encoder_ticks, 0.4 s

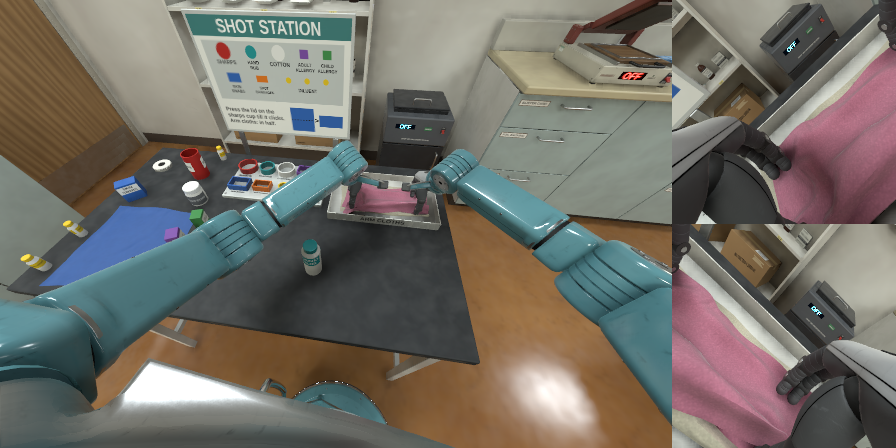R joints 74 18 -71 64 38 -61 45, 676 -113 24, 0 0 -100, 100 8 0, 55, tips 15 12 124, 21 82 125, 4 83 125. L joints 62 5 -47 66 13 -75 46, 659 76 24, 0 0 -100, -100 -9 0, 59, tips 15 -9 124, 21 -82 125, 4 -85 125. Torso joints 258. Base. Camera 162 17 506, 61 14 -78, 22 -98 0
2894,2249,1240,2779,2485,1359,2561,55,15,12,124,21,82,125,4,83,125,2749,2106,1512,2799,2192,1191,2573,59,15,-9,124,21,-82,125,4,-85,125,258,0,0,2048

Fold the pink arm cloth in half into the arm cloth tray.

2897,2237,1241,2753,2490,1368,2549,69,15,5,124,21,89,125,4,93,125,2756,2101,1513,2774,2195,1205,2567,71,15,-5,124,21,-89,125,4,-95,125,258,0,0,2048
